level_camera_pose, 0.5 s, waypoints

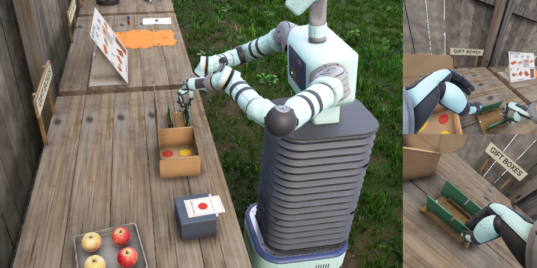R -60 955 1619, 3 99 -17, -99 0 -16, 0, tips 13 32 104, 18 43 106, 3 44 105. L -24 745 1416, -12 60 79, 99 0 15, 27, tips 13 -20 104, 18 -59 105, 4 -59 105. Base. Camera 1008, 0 56 83, 100 -1 0
R485739655503599483401500484000t500500500i500500500m500500500 L494686604488560579599500515027t500500500i500500500m500500500 B500500500

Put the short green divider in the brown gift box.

R485728652505596472401500484000t501509497i499491496m500497498 L493690602486542590599500515026
